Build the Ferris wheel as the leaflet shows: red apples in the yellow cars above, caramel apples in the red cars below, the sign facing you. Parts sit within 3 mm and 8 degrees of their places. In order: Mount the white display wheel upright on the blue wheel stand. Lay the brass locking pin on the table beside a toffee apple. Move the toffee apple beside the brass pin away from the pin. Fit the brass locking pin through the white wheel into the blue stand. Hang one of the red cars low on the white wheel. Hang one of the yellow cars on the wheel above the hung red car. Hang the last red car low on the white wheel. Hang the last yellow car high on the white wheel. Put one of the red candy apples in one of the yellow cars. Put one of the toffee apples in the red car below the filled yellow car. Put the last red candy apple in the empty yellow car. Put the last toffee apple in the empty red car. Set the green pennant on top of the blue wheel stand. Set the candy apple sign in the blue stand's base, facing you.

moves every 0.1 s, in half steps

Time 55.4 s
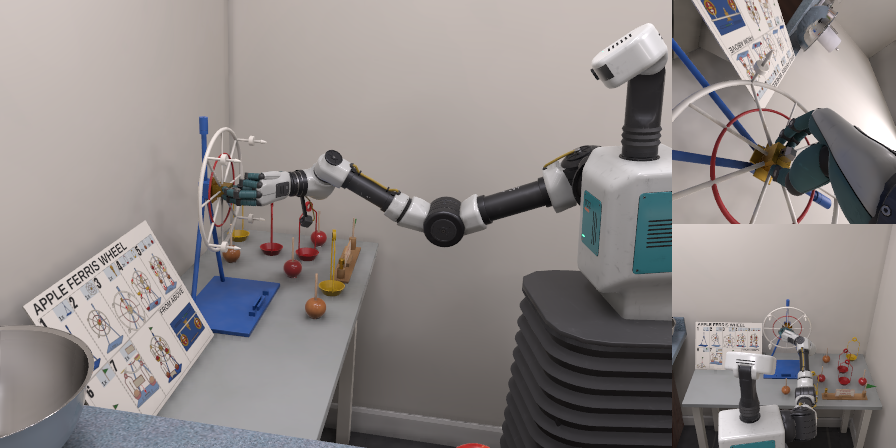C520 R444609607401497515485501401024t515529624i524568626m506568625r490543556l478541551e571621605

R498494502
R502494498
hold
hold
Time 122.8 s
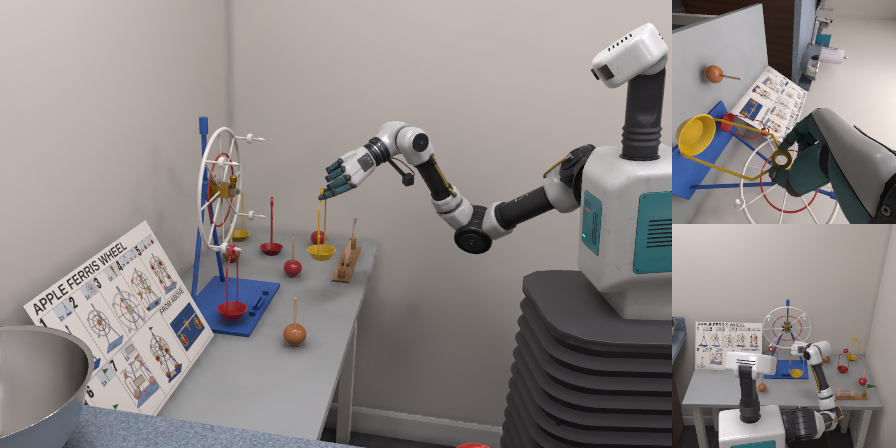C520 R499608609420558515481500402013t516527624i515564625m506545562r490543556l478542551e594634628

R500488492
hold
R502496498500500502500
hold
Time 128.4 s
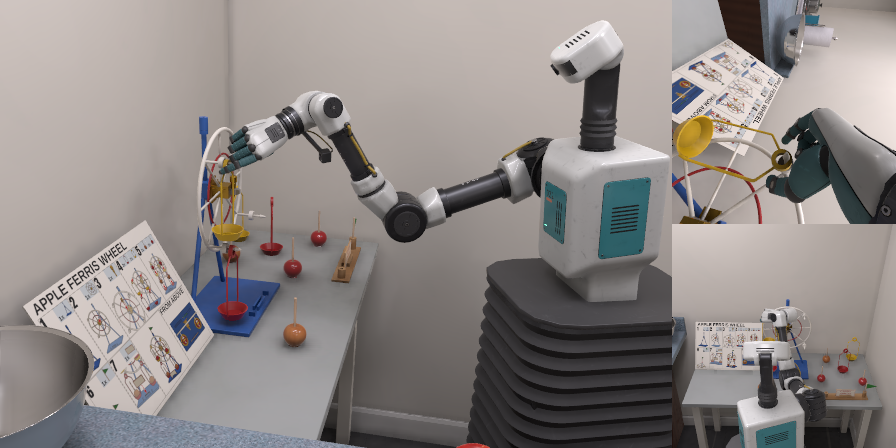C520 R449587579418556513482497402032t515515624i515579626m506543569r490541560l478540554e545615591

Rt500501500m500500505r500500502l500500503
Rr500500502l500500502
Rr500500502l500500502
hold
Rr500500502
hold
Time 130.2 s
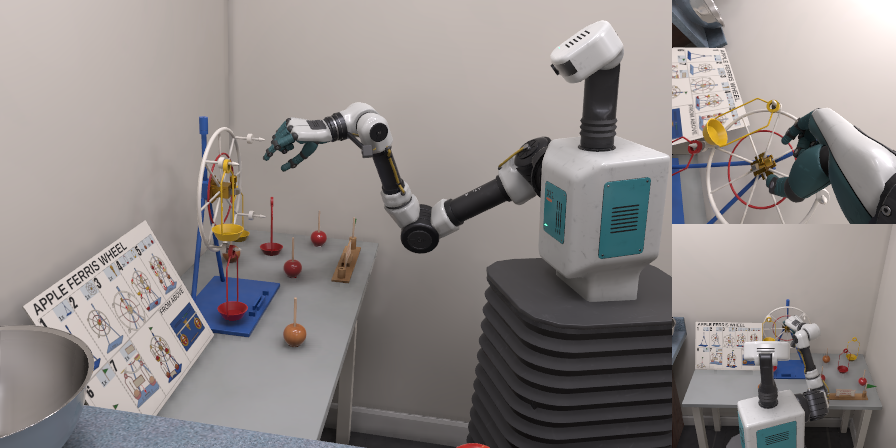C520 R471590606430571503440444443030t515515624i515578626m506543574r490540566l478540559e560633624

R505532578447540498500
R502534580447540500500
R498536581449540502500
R498536579449540502500
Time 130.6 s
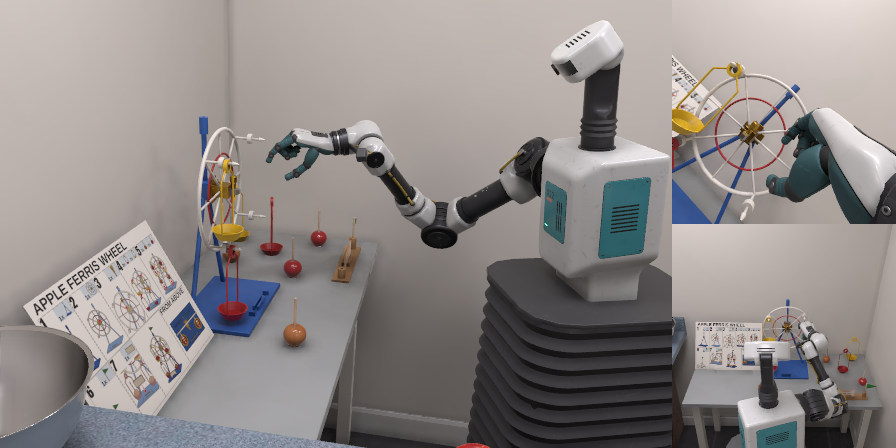C520 R471598623430571495430430486030t515515624i515578626m506543574r490540566l478540559e575637642

R496538579449540502500
R497536577450538504500
R496538579452536505500
R498538579454536507500
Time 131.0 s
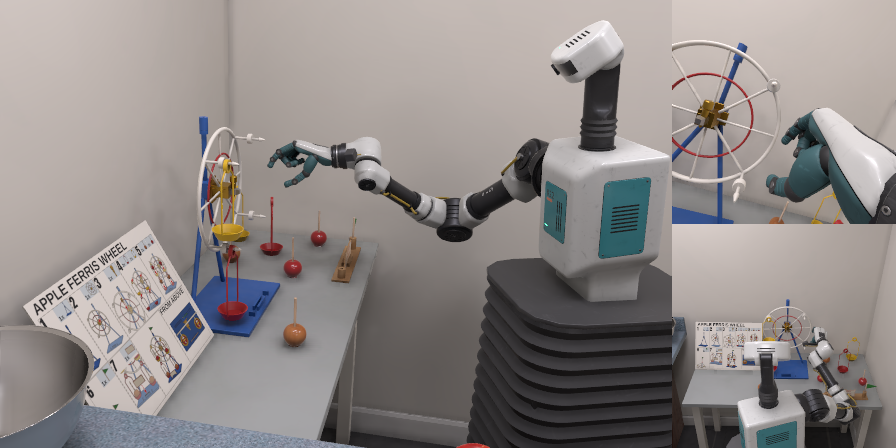C520 R470606640426566490434431530030t515515624i515578626m506543574r490540566l478540559e587636652

R498540581452536507500
R497542585451536509500
R498544589449536508500
R501550596447538510500
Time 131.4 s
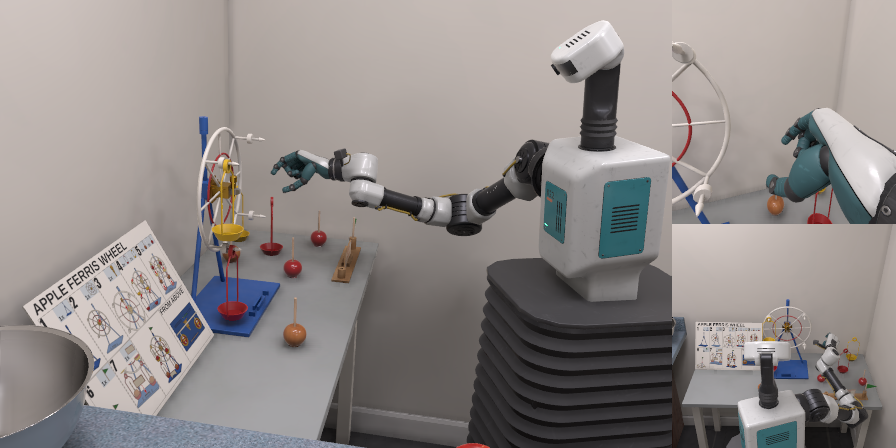C520 R469616659419558487450445567030t515515624i515578626m506543574r490540566l478540559e593634657

R504552601447538512500
R505556607444536513500
R508560614444534515500
R513560611446530516500
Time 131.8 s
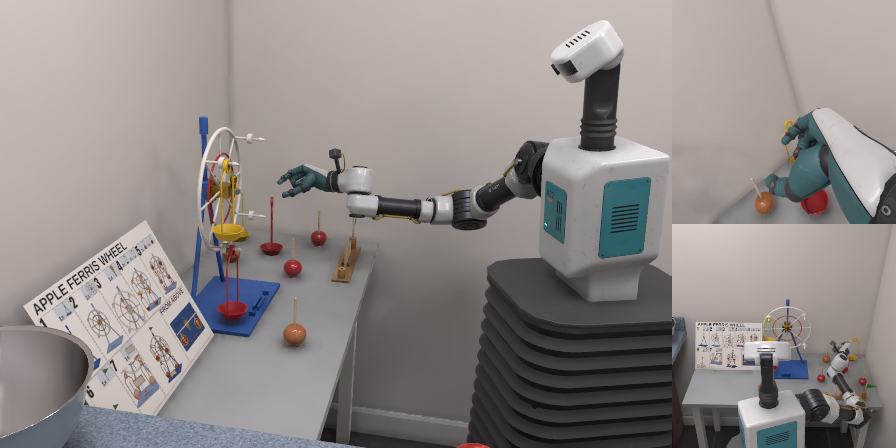C520 R470629682411545488474474593030t515515624i515578626m506543574r490540566l478540559e597632661

R516558605450526515500
R512546582459522512500
R507534556469516510500
R503516525483508505500
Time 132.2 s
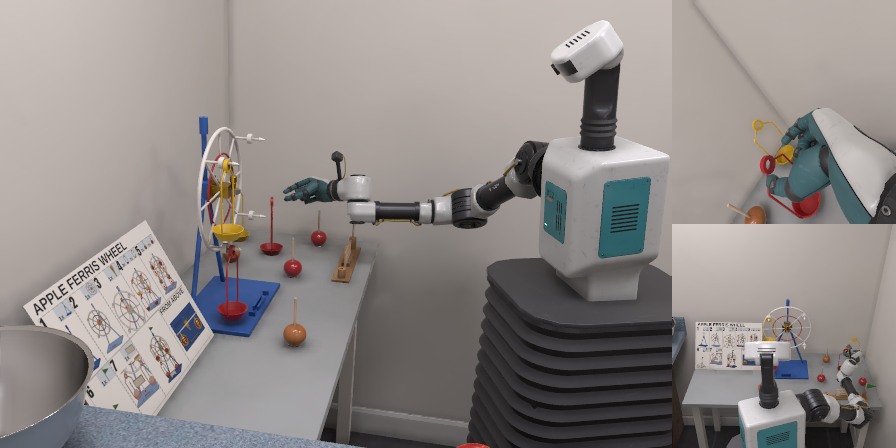C520 R471638698407534489488499599030t515515624i515578626m506543574r490540566l478540559e597631662

R503502507494504501500
hold
hold
hold
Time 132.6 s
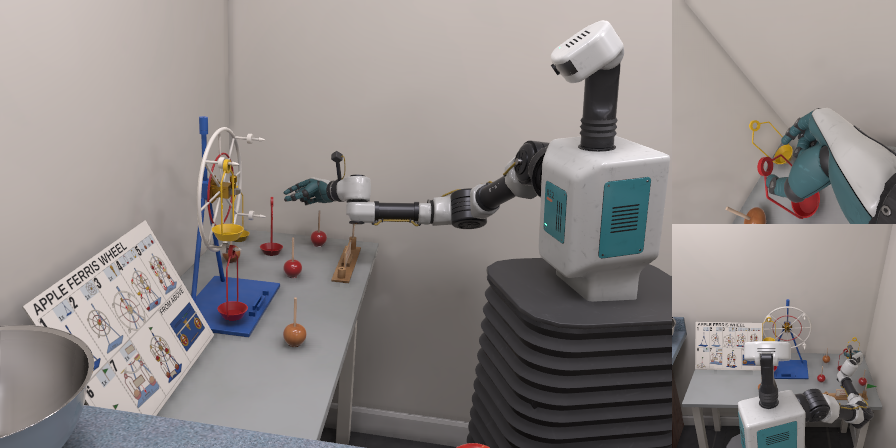C520 R471638698407534490489500599030t515515624i515578626m506543574r490540566l478540559e597631661

R477506491500498500500
R454518485500496500500
R448524484
R461520490
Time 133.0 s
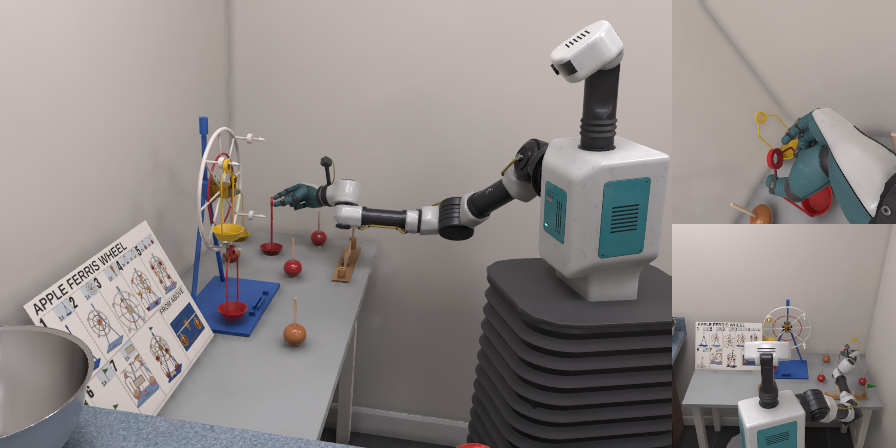C520 R463643696407534488487500599030t515515624i515578626m506543574r490540566l478540559e588636653

R481510494
R496500497
hold
hold
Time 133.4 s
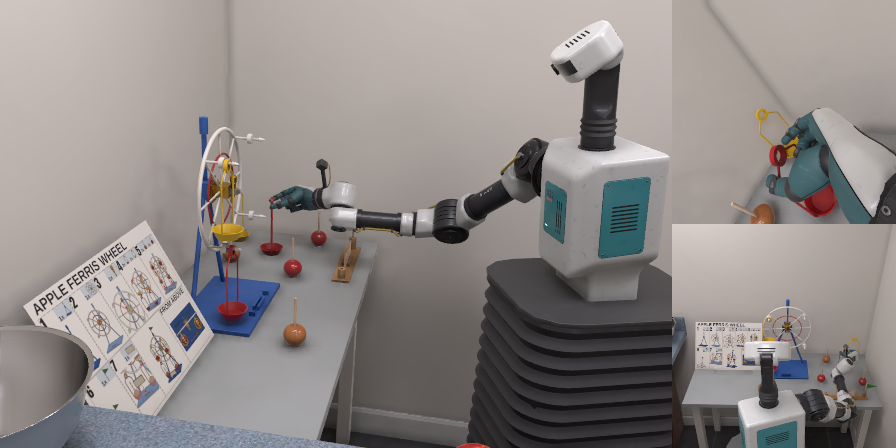C520 R461644696407534488488500599030t515515624i515578626m506543574r490540566l478540559e584636650

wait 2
Rt500505501i500495500
hold
Rt500505500i500495500
Rt500505500i500495500
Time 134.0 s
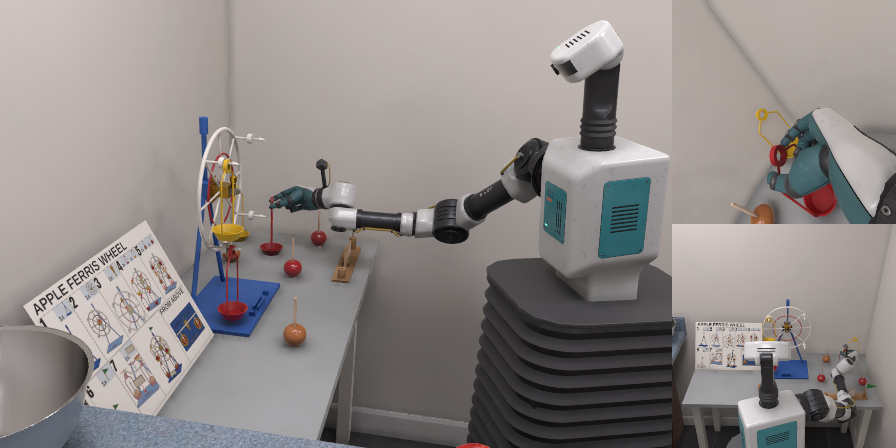C520 R461644696407534488488500599023t515520625i515573626m506543574r490540566l478540559e584636650

Rt500505500i500495500
Rt500504500i500494500
Rt500505500i500494500
Rt500505499i500495499
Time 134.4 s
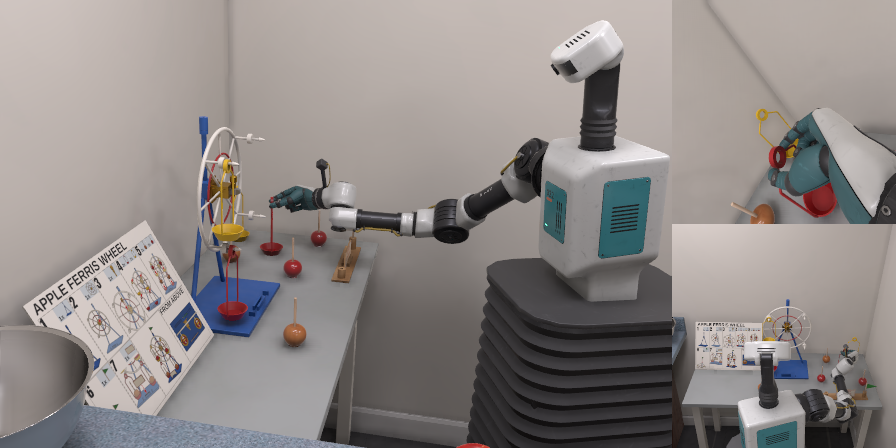C520 R461644696407534488488500599017t515524625i515568626m506543574r490540566l478540559e584636650

Rt501514496i502487496m500500498r500500498l501500498
Rt501516495i502485495m500500497r500500497
Rt501516496i502484496m500500497l501500497
Ri501485496m500500497r500500497
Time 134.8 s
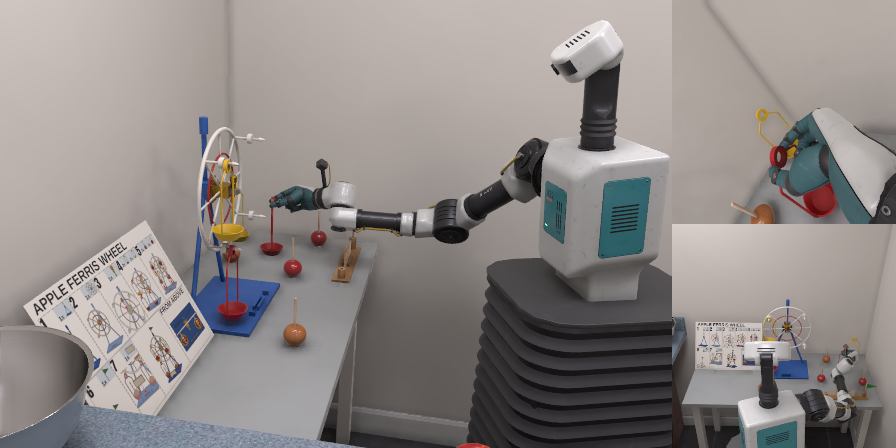C520 R461644696407534488488500599013t516527624i516566625m506543571r490540563l479540557e584636650

Rm500500497r500500497l500500498
Rm500500497l500500498
Rt501517496i502483495m500500497r500500497l500500498
Rt502520494i503480493m500500497l500501498
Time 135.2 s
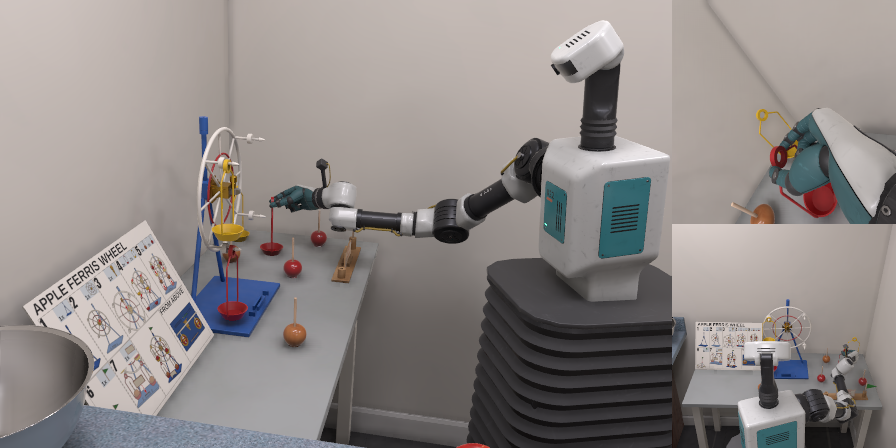C520 R461644696407534488488500599013t515527624i515566625m507543567r490540560l479540554e584636650

Rt502523493i504477492m500500497r500501497l500501498
Rt503528490i505472489m500500497l500501498
Rt502527491i504474490l500501498
Rt501522493i502479493m500501498r500501498
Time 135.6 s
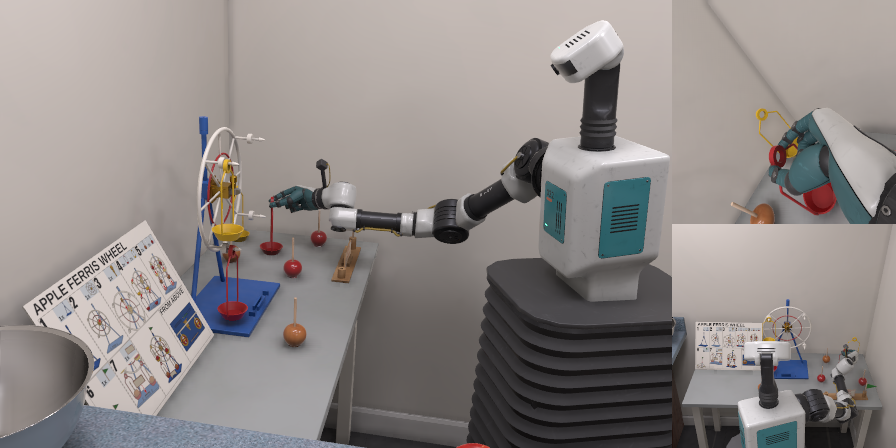C520 R461644696407534488488500599012t516527624i518566625m507543564r490541557l478541552e584636650

R502494498t501525492i501476491l500501499
Rt502528490i502473489m500501499r499501499
Rt502526491i502474490m500501499r499502499
Rt502521493i500479492
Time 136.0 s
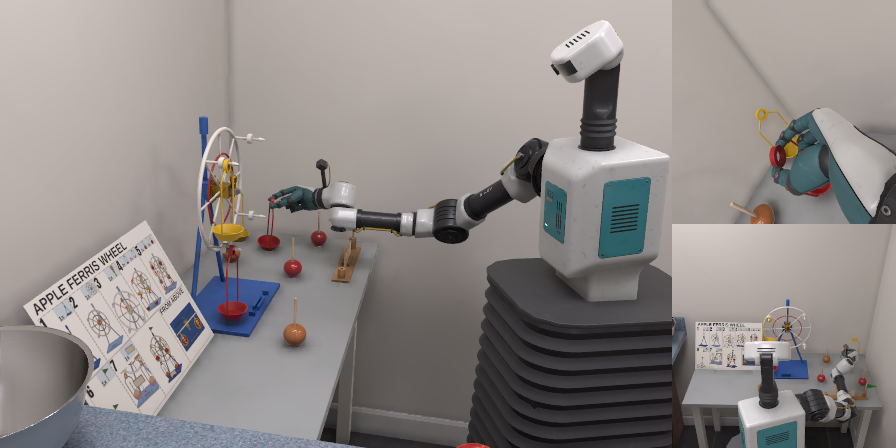C520 R461643696407534488487500599012t510528624i518566625m507545563r490542556l478542551e584636650

R502482498t507525491i498474489
R503464496t508525490i504477490
R508434481500502500500t502514495i501490496
R517414456500506500500t499513495
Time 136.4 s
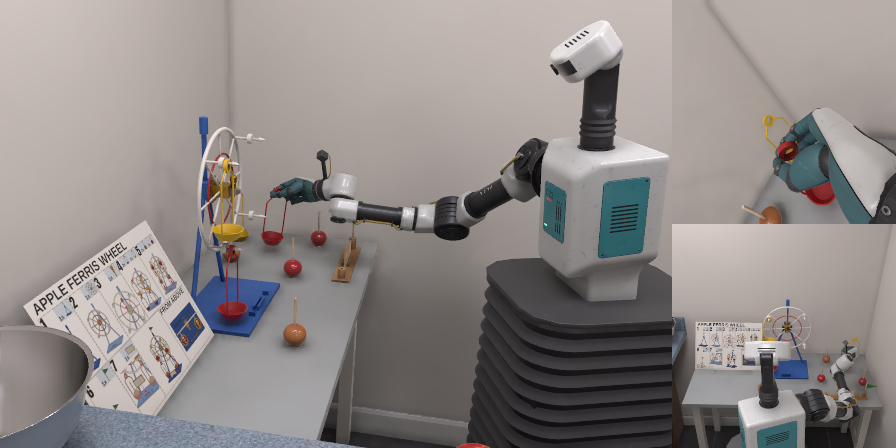C520 R461635693407535489489500599000t516538621i519553622m507545562r490543556l478542551e585635652

R525408427500510500500t500514495i500490496
R531406406500512500500t501516494i501486494
R534412391500514500500t502519492i502483492
R535420385502516500500t503522490i503480490
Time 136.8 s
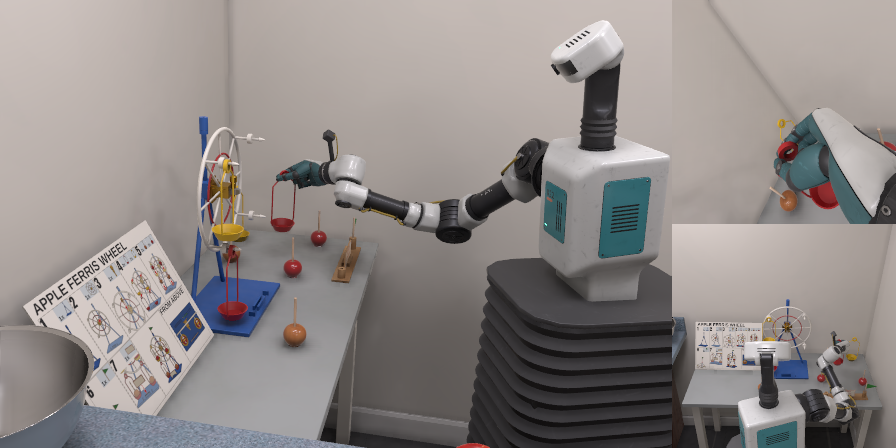C520 R468617675406534498498500600000t515539622i517553622m507545562r490543556l478542551e586637651

R533434378500516500500t503524489i504479489
R531450367500516500500t504526488i505478489
R523484366500516500500
R514524370500516500500
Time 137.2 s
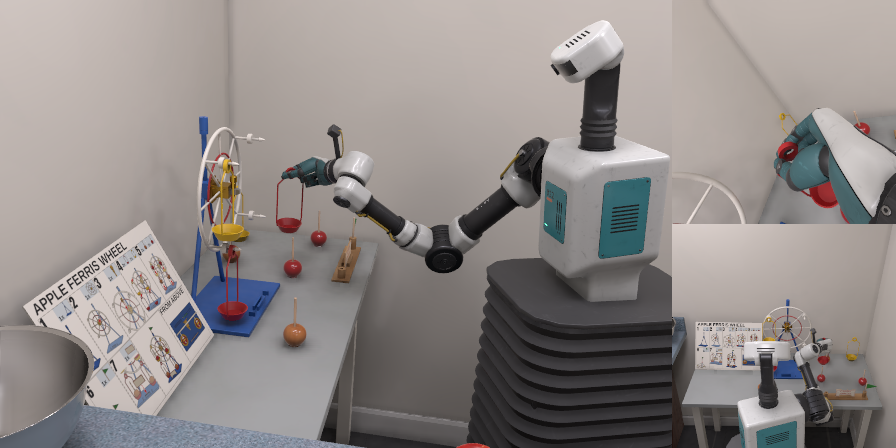C520 R473611649407535509510500599000t514539622i517552622m507545562r490543556l478542551e576647626

R503562384500512500500
R491586404500508502500
R484592429500506500500
R479576453500504500500t502519492i503484492
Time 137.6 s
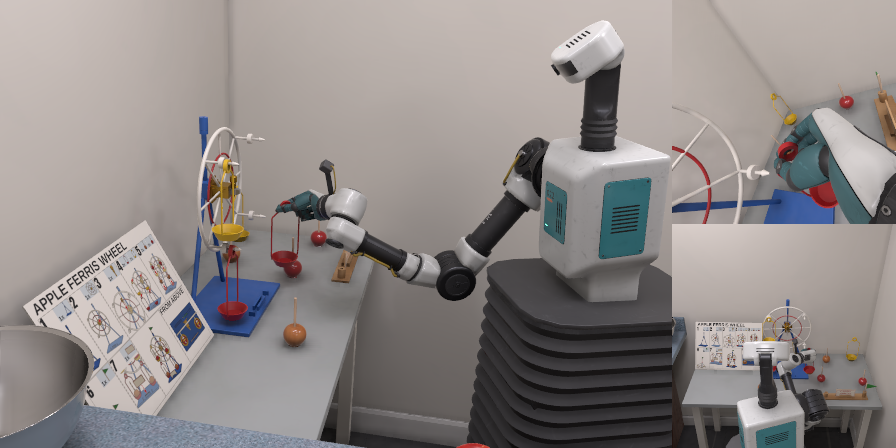C520 R471628631408535516517500599000t514539622i517552623m507545562r490543556l478542551e578654601

R483544474t502517494i503486494
R492518488
hold
Rt502518493i499484493
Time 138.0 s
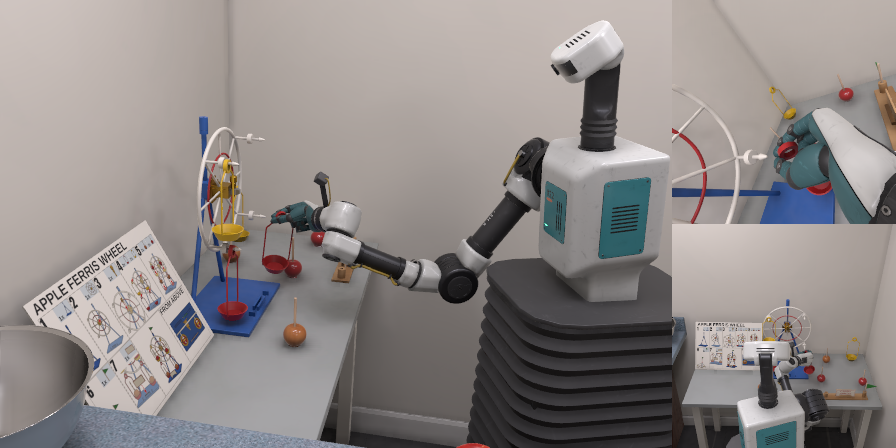C520 R469633629408535516517500599000t514540622i522552623m506546562r490543556l478542551e579654598

hold
hold
Rt505519492
hold
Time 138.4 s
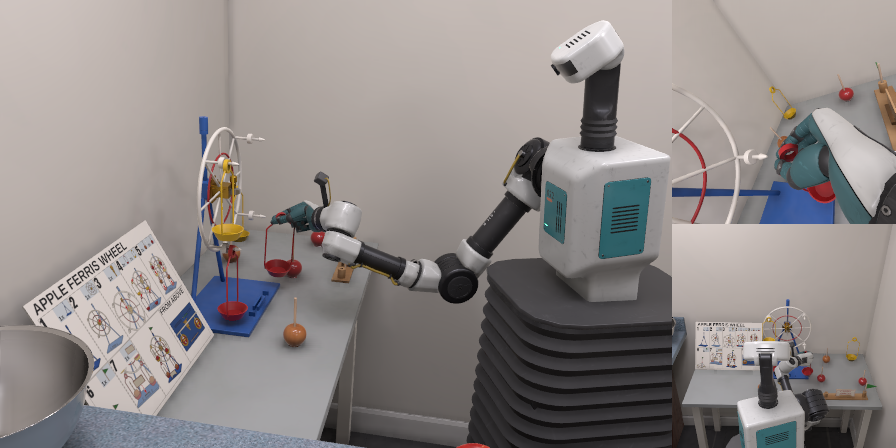C520 R469633629408535516517500599000t513539623i517552623m507545562r490543556l478542551e579654598

hold
hold
R518498502496492497500
R534498503493484495500
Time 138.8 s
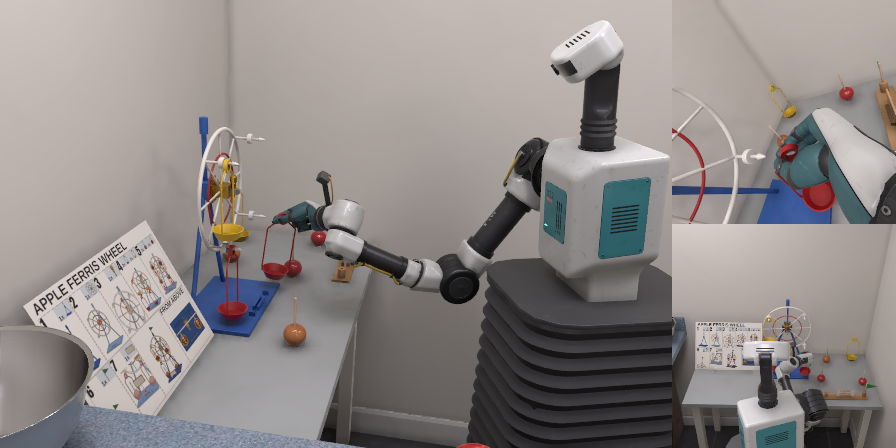C520 R471633629408536512513502599000t514539623i517552624m507545562r490543556l478542551e580655599

R544500503491478494500
R545500501491478492500
R547508497491480492500
R550516494493482495500t504521491i503483491
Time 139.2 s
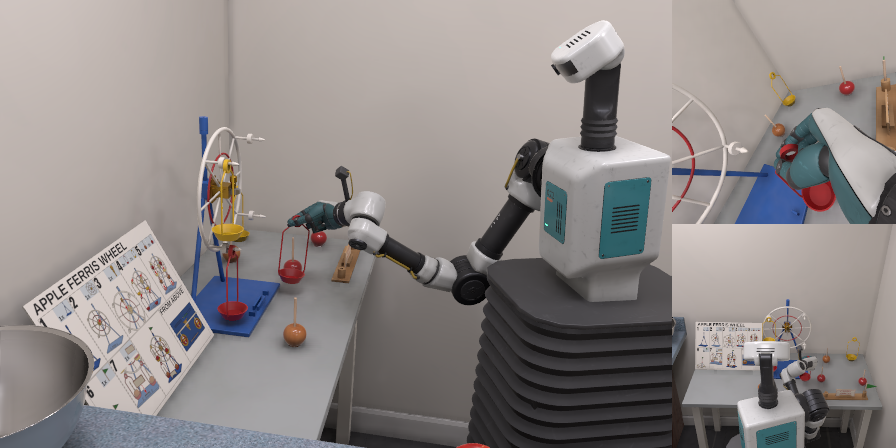C520 R480635629409541495498508600000t514539623i517552624m507545562r490543556l478542551e589659606

R549522491495484495500t504519492i503484492
R542522492495488497500
R525522495496494497500
R511522498
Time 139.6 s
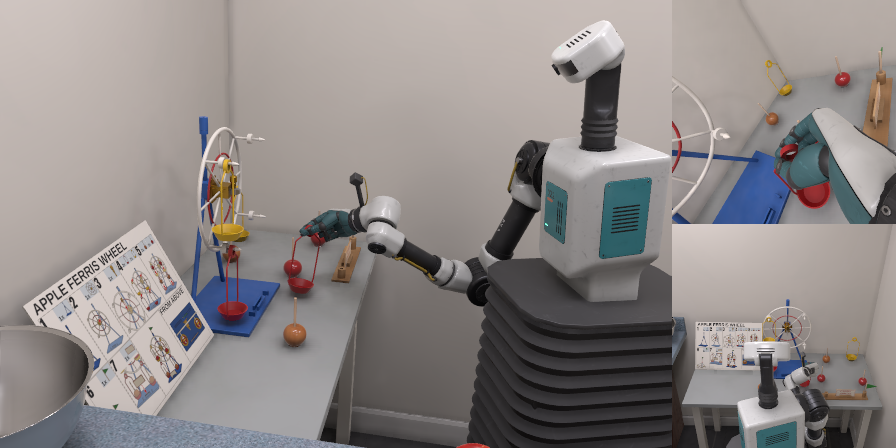C520 R487640628411543488491511599000t514539623i518552623m507546562r490543556l478542551e599662611

R502512498
hold
hold
R489494494504500493500
